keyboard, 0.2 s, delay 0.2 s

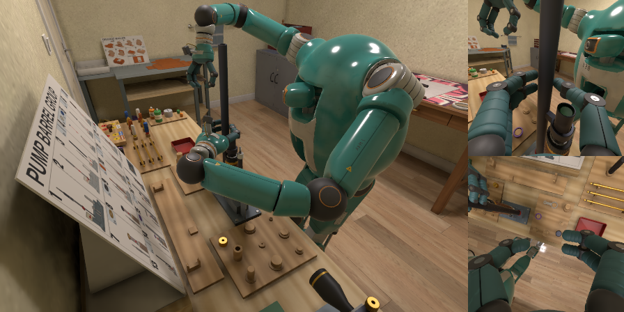R -121 279 888, -10 94 -33, -74 15 65, 45, tips 0 -32 130, 12 30 130, -12 31 130. L -31 337 692, 29 2 96, 96 -2 -29, 23, tips 0 20 144, 12 -20 146, -12 -20 146. Base. Camera 617, -1 54 84, 100 1 0

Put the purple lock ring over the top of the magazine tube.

R> d2 f27 s12 i1 q3 x8 thumb 0 3 0 index 0 -2 0 middle 0 -2 0 L> a8 s22 k1 l1 x1
